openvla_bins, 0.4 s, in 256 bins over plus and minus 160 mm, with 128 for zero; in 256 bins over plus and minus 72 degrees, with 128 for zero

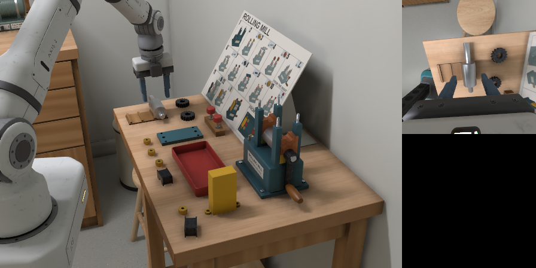R -135 -117 1497, 5 86 50, 95 -20 26, 58. Base. Camera 1551, -3 -87 -49

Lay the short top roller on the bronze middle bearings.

129 148 140 128 128 128 135 128 128 128
